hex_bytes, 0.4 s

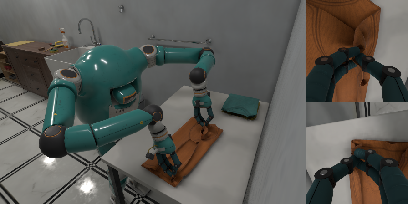R 39 576 478, 26 94 -22, -73 34 59, 0, tips 0 -4 145, 12 3 147, -12 4 147. L 215 549 728, 17 97 -15, 75 -23 -62, 0, tips 0 5 146, 12 -3 146, -12 -4 147. Base. Camera 1408, -3 50 87, 100 6 0

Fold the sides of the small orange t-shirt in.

80784184C8D08077FDFFF8008008008008008008008008008006DA88F77B811813FFF800800800800800800800800800800800800
